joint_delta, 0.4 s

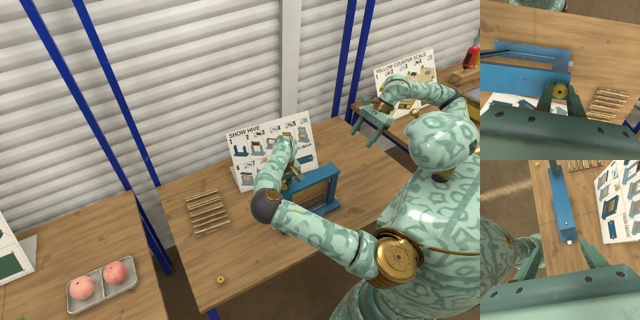R joints 93 70 -56 132 -98 96 -35, 382 -196 366, 17 50 -85, 95 -33 0, 74. L joints 116 24 -108 94 -103 93 -167, 509 100 243, 1 -1 -100, 42 91 0, 25. Torso joints 296. Base. Camera 34 685 1139, 56 -45 -70, -70 -71 -9

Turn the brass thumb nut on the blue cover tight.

L502497497497501505492511 B500500500
